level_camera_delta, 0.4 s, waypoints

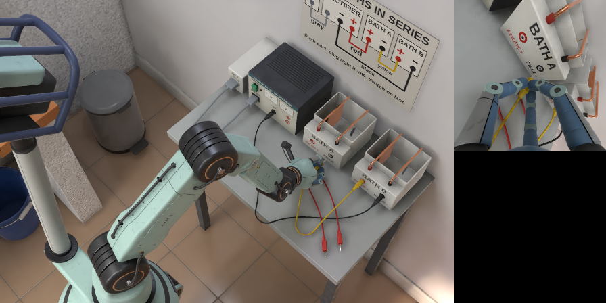R 209 1492 821, 57 61 56, 82 -40 -40, 4, tips 0 -13 146, 3 2 145, -12 8 146. Base. Camera 2391, -4 86 51, 100 4 0

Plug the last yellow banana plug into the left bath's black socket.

R506498510509506491496t500508496i500500500m508490494 B500500500
